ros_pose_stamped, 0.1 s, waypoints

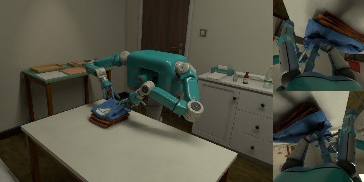R 354 -103 104, 9 73 -68, -29 68 68, 0, tips 0 -7 126, 82 0 120, 0 6 128, -75 0 122. L 363 53 103, 8 -71 -70, 33 68 -65, 0, tips 0 5 125, 76 0 122, 0 -7 128, -76 0 122. Base. Camera 1292 971 655, -70 -63 -33, -68 73 3
right_pose: {position: {x: 0.3542, y: -0.1027, z: 0.1043}, orientation: {x: -0.116, y: 0.910, z: 0.386, w: 0.101}}
right_gripper: {position: 0.0003}
right_thumb: {thumb_x: 0.0000, thumb_y: -0.0074, thumb_z: 0.1261}
right_index: {index_x: 0.0817, index_y: 0.0000, index_z: 0.1196}
right_middle: {middle_x: 0.0000, middle_y: 0.0063, middle_z: 0.1278}
right_ring: {ring_x: -0.0753, ring_y: 0.0000, ring_z: 0.1216}
left_pose: {position: {x: 0.3630, y: 0.0525, z: 0.1028}, orientation: {x: 0.139, y: 0.912, z: -0.373, w: 0.101}}
left_gripper: {position: 0.0000}
left_thumb: {thumb_x: 0.0000, thumb_y: 0.0048, thumb_z: 0.1249}
left_index: {index_x: 0.0757, index_y: 0.0000, index_z: 0.1220}
left_middle: {middle_x: 0.0000, middle_y: -0.0074, middle_z: 0.1280}
left_ring: {ring_x: -0.0755, ring_y: 0.0000, ring_z: 0.1221}
base: {forward: 0.0000, left: 0.0000, turn_left: 0.000}

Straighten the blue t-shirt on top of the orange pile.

right_pose: {position: {x: 0.3544, y: -0.1070, z: 0.1014}, orientation: {x: -0.114, y: 0.909, z: 0.389, w: 0.097}}
right_gripper: {position: 0.0000}
right_thumb: {thumb_x: 0.0000, thumb_y: 0.0155, thumb_z: 0.1118}
right_index: {index_x: 0.0847, index_y: 0.0000, index_z: 0.1174}
right_middle: {middle_x: 0.0000, middle_y: -0.0265, middle_z: 0.1076}
right_ring: {ring_x: -0.0760, ring_y: 0.0000, ring_z: 0.1218}
left_pose: {position: {x: 0.3631, y: 0.0565, z: 0.1001}, orientation: {x: 0.137, y: 0.912, z: -0.375, w: 0.095}}
left_thumb: {thumb_x: 0.0000, thumb_y: -0.0158, thumb_z: 0.1111}
left_index: {index_x: 0.0762, index_y: 0.0000, index_z: 0.1215}
left_middle: {middle_x: 0.0000, middle_y: 0.0260, middle_z: 0.1060}
left_ring: {ring_x: -0.0754, ring_y: 0.0000, ring_z: 0.1222}
base: {forward: 0.0000, left: 0.0000, turn_left: -0.001}
